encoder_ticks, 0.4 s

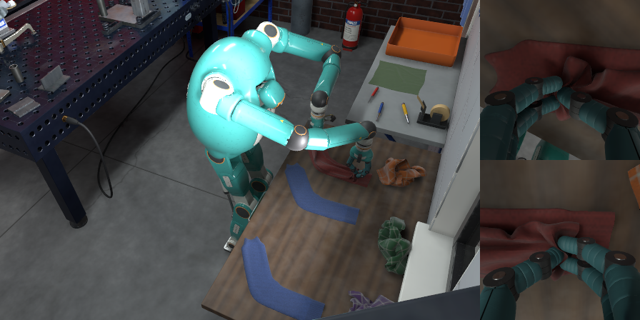R joints 78 19 -71 53 75 -80 50, 546 -34 806, 0 0 -100, 100 -2 0, 0, tips 0 -5 142, 12 6 145, -12 6 145. L joints 64 43 -75 119 -115 86 30, 322 95 804, 0 1 -100, 53 -85 -1, 0, tips 0 6 142, 12 -6 145, -12 -7 145. Torso joints 486. Base. Camera 650 -1306 2078, -33 64 -70, 91 42 -4
2940,2262,1243,2655,2903,1137,2622,0,0,-5,142,12,6,145,-12,6,145,2779,2541,1196,3399,738,3031,2389,0,0,6,142,12,-6,145,-12,-7,145,486,0,0,2048

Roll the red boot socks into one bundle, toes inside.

2943,2250,1245,2628,2903,1141,2608,14,0,-17,146,12,16,147,-12,16,147,2774,2548,1194,3403,734,3027,2388,1,0,12,144,12,-12,146,-12,-11,146,486,0,0,2048
